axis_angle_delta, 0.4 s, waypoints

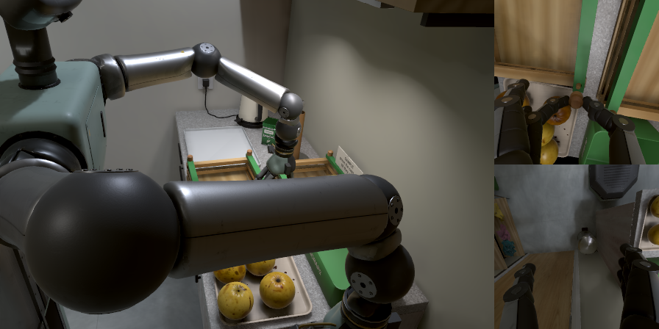R 505 -454 302, 0 0 -100, 0 100 0, 126, tips 0 -75 145, 23 74 147, 0 74 147, -23 74 147. L 615 233 140, -7 0 -100, 99 9 -7, 15, tips 0 16 144, 23 -79 145, 0 -16 146, -23 -80 145. Base. Camera 273 -720 863, 21 83 -53, 98 -21 5

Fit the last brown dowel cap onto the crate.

right position: 0.0 0.0 0.0
left position: 0.0 0.4 -0.3; rotation: -0.98 -0.18 -0.04 0.1; gripper: 0.0; thumb: 0.0 -2.4 -1.3; index: 0.0 0.0 0.0; middle: 0.0 3.6 -2.1; ring: 0.0 0.0 0.0
base: 0.0 0.0 0.0
